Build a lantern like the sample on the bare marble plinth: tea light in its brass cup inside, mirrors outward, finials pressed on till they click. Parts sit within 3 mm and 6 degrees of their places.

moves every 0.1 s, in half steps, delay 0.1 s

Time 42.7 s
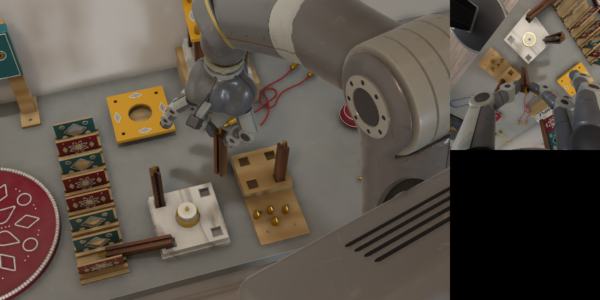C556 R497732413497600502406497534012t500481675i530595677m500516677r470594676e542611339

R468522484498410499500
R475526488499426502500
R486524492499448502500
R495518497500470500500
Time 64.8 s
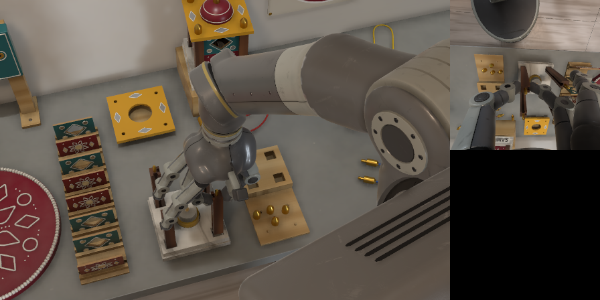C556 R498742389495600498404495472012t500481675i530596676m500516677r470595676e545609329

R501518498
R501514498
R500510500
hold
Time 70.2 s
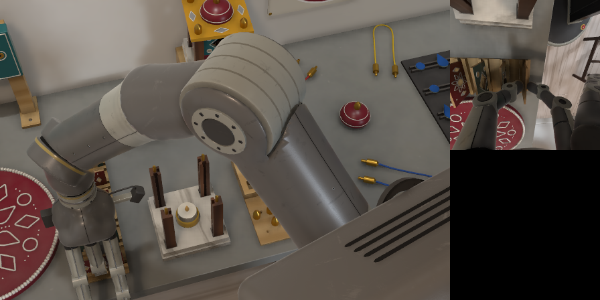C556 R446765372504599488528488405003t500486676i530621660m500512678r470625657e506627348

Rt500504499i500503497m500495498
R500498500t500511494i500500499m500482491r500497503
R500484500t500518490i500497503m500471483r500493506
R503466499t500520489i500494505m500469482r500491508
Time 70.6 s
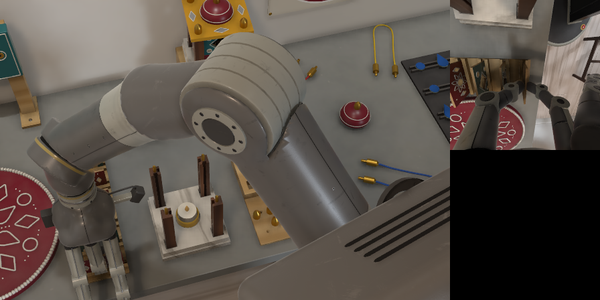C556 R446765371504599488528488405000t500488676i530618662m500510678r470623658e506626348

R513442498t500520490i500494505m500469483r500492506
R528424495i500493505r500492506
R553416492i500494504r500493505
R576414488500500500500i500496503
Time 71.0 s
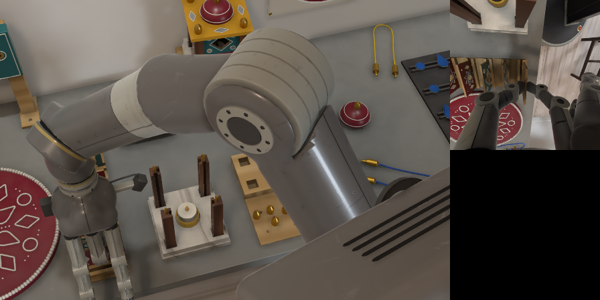C556 R450751371503599488528488405000t500489675i530611668m500510677r470610669e518618342

R592418497i500495503
R597424512
R597434533i500498501r500502499
R587444546i500497501
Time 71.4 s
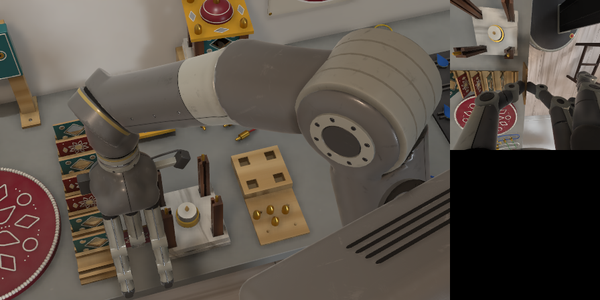C556 R473731373502599489528489405000t500489675i530605672m500510677r470606672e539610331

R556468535
R524488518i500496502m500469482
R508498509i500494503
R507498508
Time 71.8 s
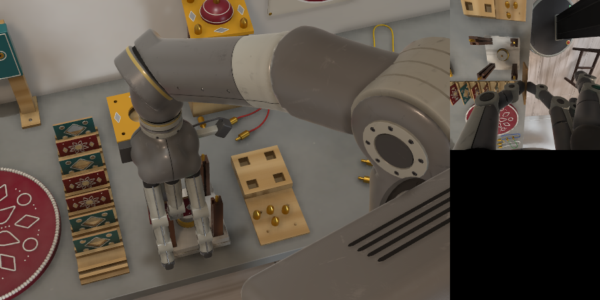C556 R480727378503599488528488405000t500489675i530601674m500510677r470608670e543609329

R509498508
R509498508i500497501
R507496508
R507496508
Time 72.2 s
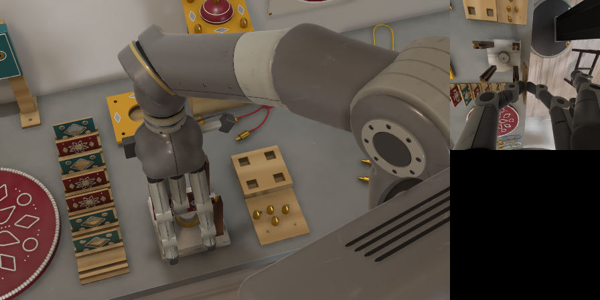C556 R482726380503599488528488405000t500489675i530596676m500510677r470608670e543609329

R508498507
R508498507
R508496507
R508496507
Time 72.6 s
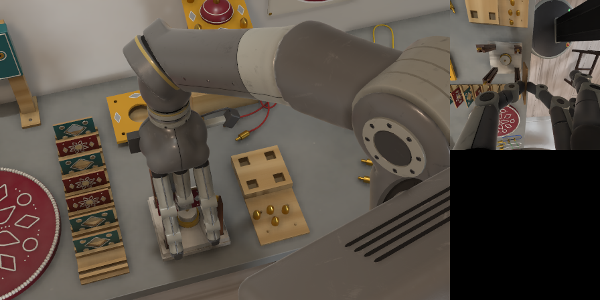C556 R484726382503599488528488405000t500489675i530595676m500510677r470608670e544609329

R509498508e508500507
R508498509e510500510
R510498510e512500511
R511502513e511502513
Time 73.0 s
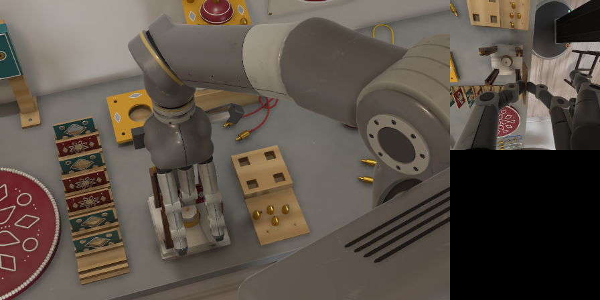C556 R485725383503599488528488405000t500489675i530595676m500510677r470608670e545609331

R512506516e509502517
R509506512
hold
hold
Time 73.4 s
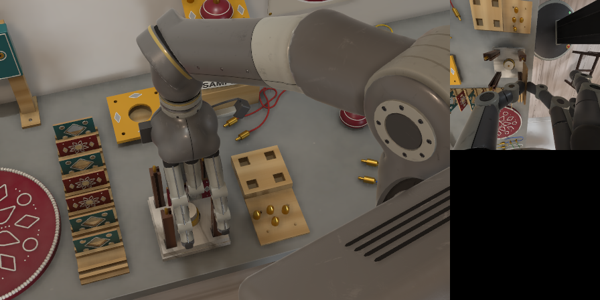C556 R488726386503599488528488405000t500489675i530595676m500510677r470608670e547609333

hold
R502506501499500502500e507500508
R503512499498500503500e513502514
R503512502499500506500e517502514
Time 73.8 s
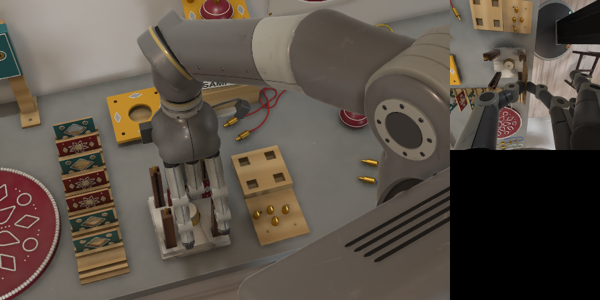C556 R488727386502599488528488405000t500489675i530595676m500510677r470608670e548609335

R502508501498500508500e518502513
R502508501499500506500e518502513
R502514501499498506500e515502513
R502516501e511502513
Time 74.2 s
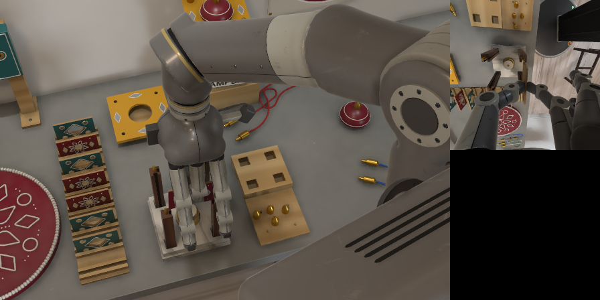C556 R488730386497599487529488405000t500489675i530595676m500510677r470608670e552610338

R502512501501500503500e505500507
R504508500
R503508499
R500514500499500497500
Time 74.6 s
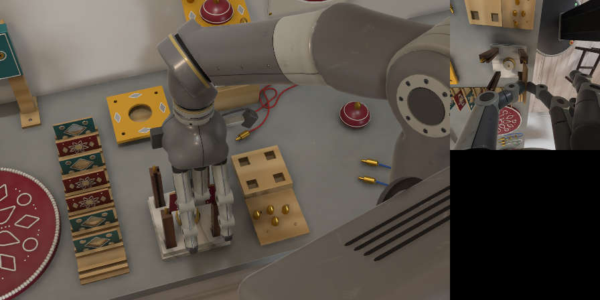C556 R489732386496599487529489405000t500489675i530595676m500510677r470608670e552610339

R496522500502500492500
R491532499504500489500
R490542497503500490500
R494552499501500494500
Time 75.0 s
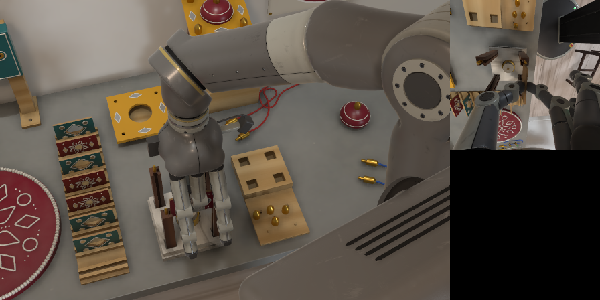C556 R487740386503599488529488405000t500489675i530595676m500510677r470608670e551613349

R500560500
R501564498
R499560497
R500550500
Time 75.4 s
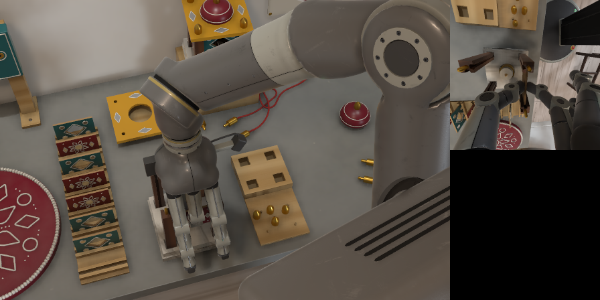C556 R487752386504599488528487405000t500489675i530595676m500510677r470608670e549618361

R500536500
R500524500
R500512500
R500504500
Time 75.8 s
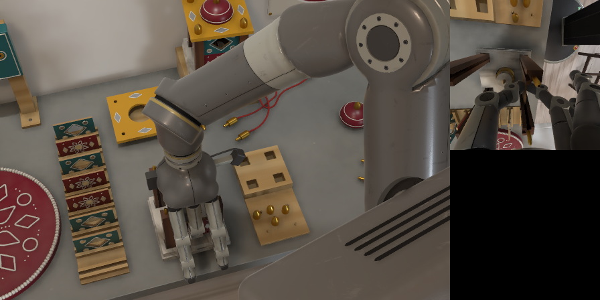C556 R487760386504599488528488405000t500489675i530595676m500510677r470608670e547620365

hold
R500500500
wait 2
R500502500t500513494i500499500m500479490
R500504500t500503499i500499500m500495498
Rt500499500i500501500m500501500
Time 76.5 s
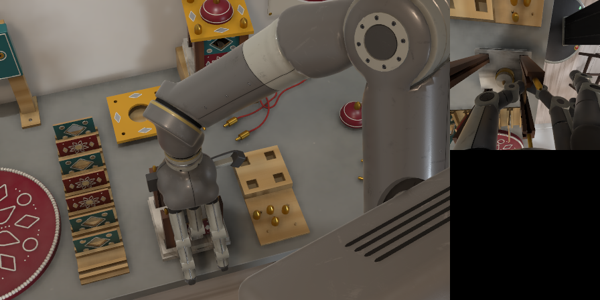C556 R487760386504599489528488405000t500489675i530595676m500510677r470608670e547620366

Rt500497500i500501500m500502500
Rt500496500m500502500
Rt500494500i500503498m500504500r500502499
Rt500494500i500516491m500505500r500509494
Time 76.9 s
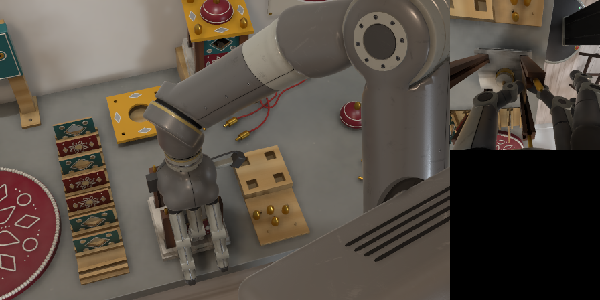C556 R487760386504599489528488405006t500485675i530596676m500514678r470609670e547621366

Rt500496500i500520489r500511491
R500498500i500519488m500502500r500510492
R500484500i500513490r500509492
R500466500i500506495r500506495
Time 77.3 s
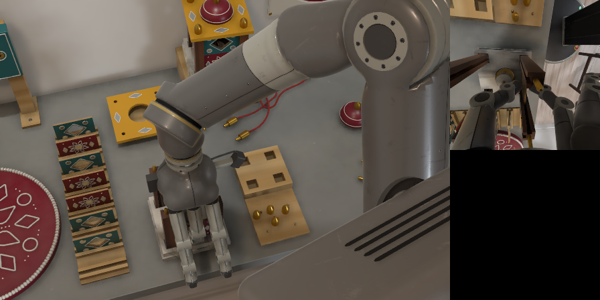C556 R487759386504599489528488405013t500481675i530617664m500517678r470620661e547620365

R497436498501500498500i500507494r500504496
R488410497i500508493
R464402491i500505496
R440410484r500501499
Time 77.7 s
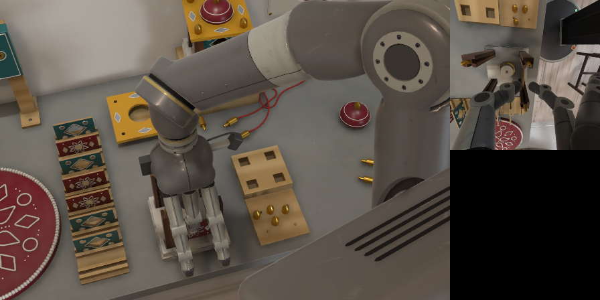C556 R483741385504599490528489405013t500481675i530624658m500517678r470624657e549614352

R416436482
R403466481
R395506486497502501500
R393538494
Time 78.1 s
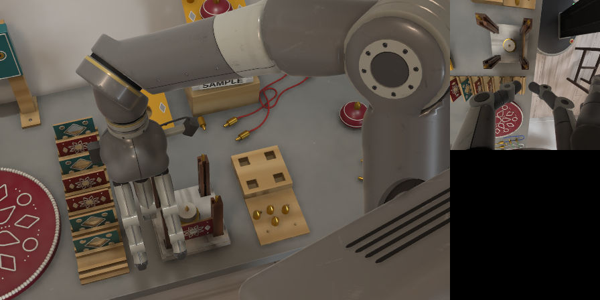C556 R463733381505599489528488405013t500481675i530625657m500517678r470624657e541618359

R401562503
R414576508501500503500
R442580508
R466574506
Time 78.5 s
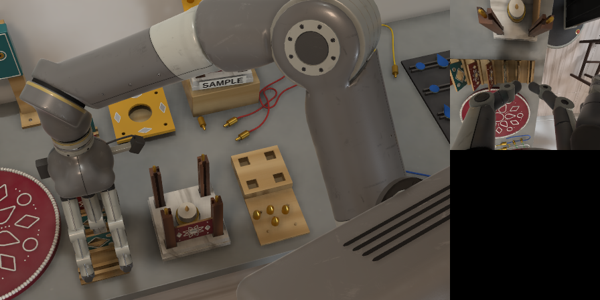C556 R445749382505599488527487405013t500481675i530625657m500517678r470624657e525631374

R487554502
R497534501
R500516500501500503500
hold
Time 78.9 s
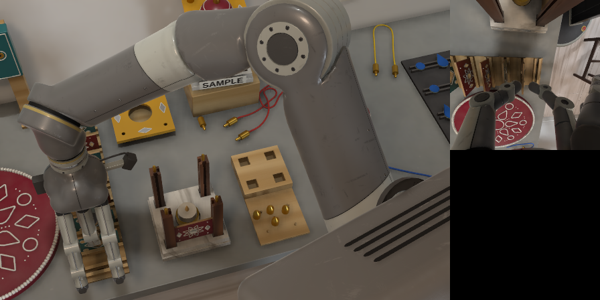C556 R443757382504599488528488405013t500481675i530625657m500517678r470624657e522635377

hold
hold
R502514501
R502528501
R500530500
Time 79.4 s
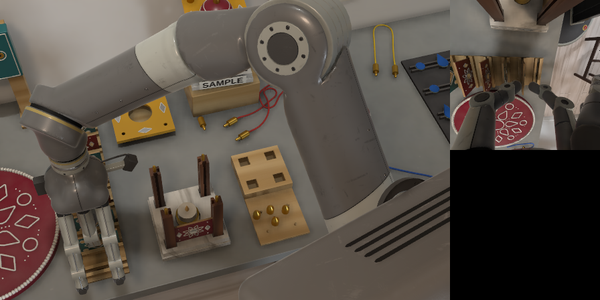C556 R443759382504599488527488405013t500481675i530625657m500517678r470624657e521636378

R500524500
R502516501
R500510500t500503500m500496500
R500508500t500504500
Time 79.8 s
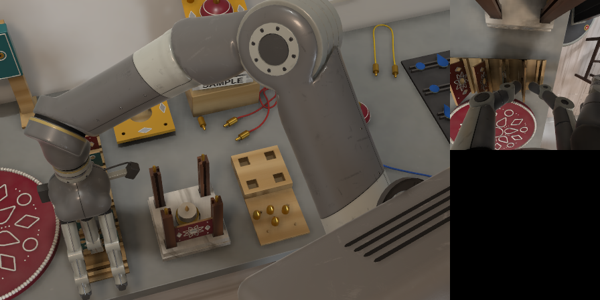C556 R443764382504599488527488405013t500481675i530625657m500517678r470624657e520638379

R500506500m500495500
Rt500504500m500495500
Rt500504500m500495500
Rt500504500m500495500
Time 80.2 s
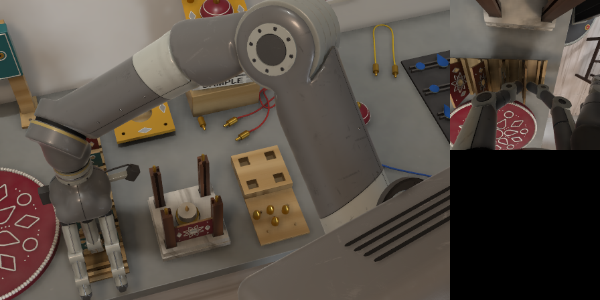C556 R443765382503599488528488405002t500486676i530625657m500511678r470624657e520638379

Rt500499500m500499499
R500498500t500507497i500497503m500487494r500498502
R500484500t500515493i500493506m500476487r500495504
R502464501t500521490i500493506m500470483r500492506
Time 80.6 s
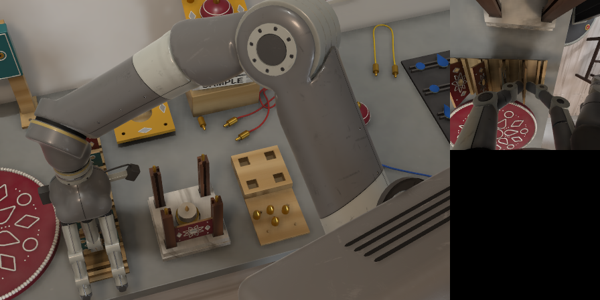C556 R443765382504599488528488405000t500486675i530624658m500509677r470623658e520638379

R510436503t500520490i500492506r500492506
R520412505i500492506m500470483r500492506
R542400511i500492506r500492505
R564402516i500492505r500492505
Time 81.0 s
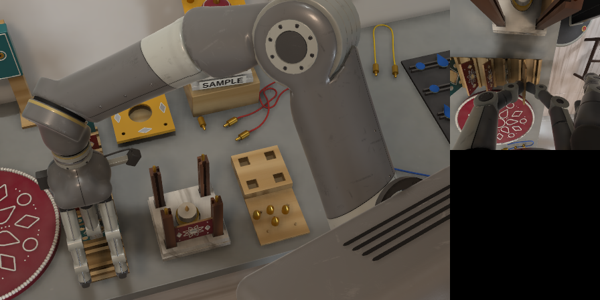C556 R448746384503599489528489405000t500488675i530612667m500508677r470612666e529628372

R580410514i500492505r500492505
R590418508i500493504
R600434502i500492504r500494504
R607452499r500494503
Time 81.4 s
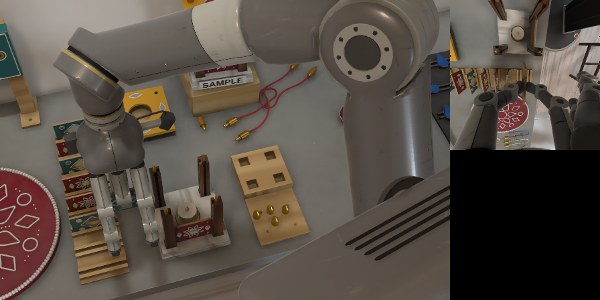C556 R467728386502599489528489405000t500488675i530603672m500508677r470604671e545615355

R600474498i500494503r500494503
R587492497i500494503r500494503
R559506497
R533512498r500496502
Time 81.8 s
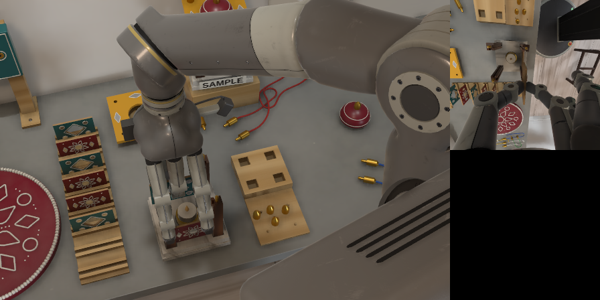C556 R485725385502599489528489405000t500488675i530597676m500508677r470598674e550610337

R513508501
hold
R502500501
R500500500
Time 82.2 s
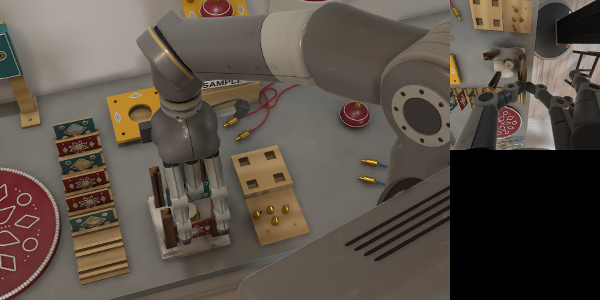C556 R487726385503599488528488405000t500488675i530595676m500508677r470595675e551610337

R501502498
R503512499500498507500
R506520501500498512500
R506522501501500510500
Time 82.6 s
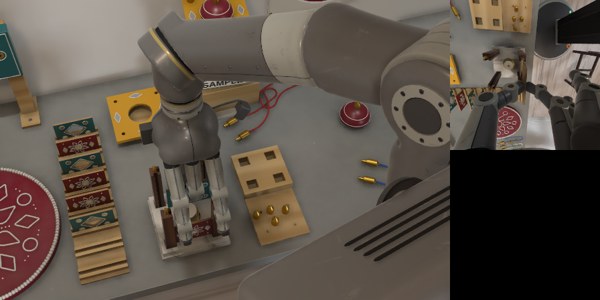C556 R488729385499599489529489405000t500488675i530595676m500508677r470595675e551609336

R504520500499500506500
R504514500
R503508502
R502508501502500501500
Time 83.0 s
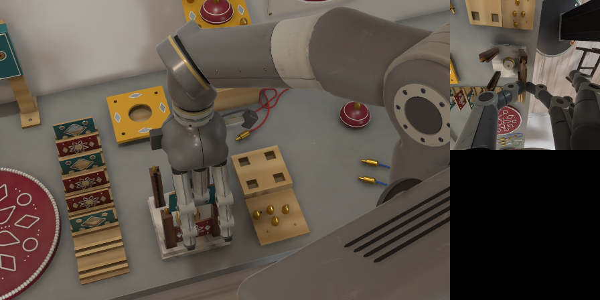C556 R489732386496599488529489405000t500488675i530595676m500508677r470595675e551610337

R500514500
R496520500503500495500
R492528498503500488500
R492536498503500488500
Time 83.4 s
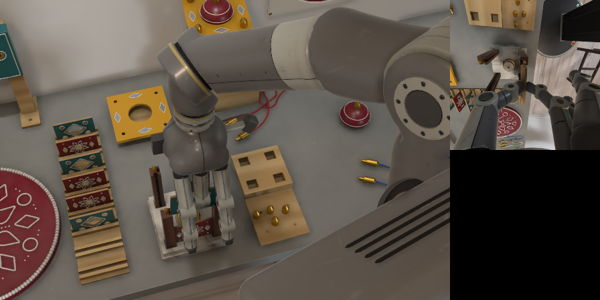C556 R488735386499599489529490405000t500488675i530595676m500508677r470595675e551611343

R494542499502500492500
R497536498502500497500
R500528500
R500518500
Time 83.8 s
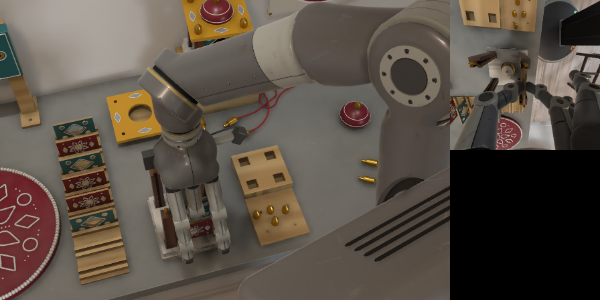C556 R487744385504599490528489405000t500488675i530595676m500508677r470595675e550614352

R500510500
hold
hold
hold
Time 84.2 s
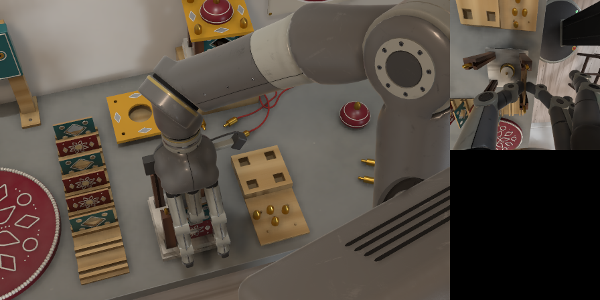C556 R487746385504599491528490405000t500488675i530595676m500508677r470595675e549614353

R501502498t500510496m500484493
R501504498t500501500m500499500
Rt500498500m500501500
Rt500497500m500502500
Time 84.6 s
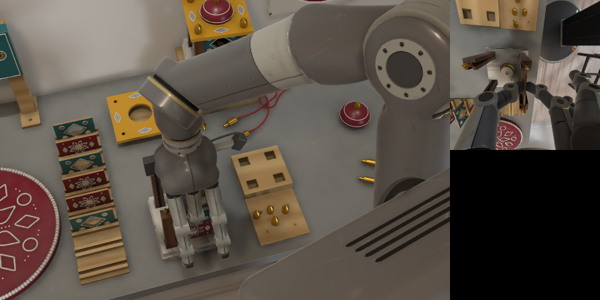C556 R487746385504599491528490405001t500487675i530595676m500511678r470595675e549614352

Rt500496499m500503499
Rt500495500i500509496m500506500r500508496
Rt500495500i500517491r500515492
Rt500497501i500521487r500522487
